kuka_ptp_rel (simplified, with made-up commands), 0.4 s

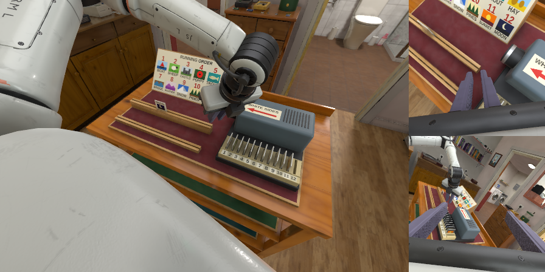R joints 25 33 35 122 -66 93 -45, 379 -229 356, 37 92 -7, 86 -32 41, 128. L joints 122 37 -122 119 -94 89 135, 448 260 124, 26 42 -87, 85 -52 0, 18. Torso joints 279. Base. Head 39 49. Camera 131 49 465, 52 41 -75, 63 -78 0

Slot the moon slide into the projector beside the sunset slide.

R: PTP_REL {A1 -0.17, A2 -0.12, A3 0.09, A4 0.02, A5 -0.02, A6 0.06, A7 -0.15}
L: PTP_REL {A1 2.65, A2 12.04, A3 -5.81, A4 -2.01, A5 -1.84, A6 3.74, A7 0.54}
SET_torso({t1 0.9})
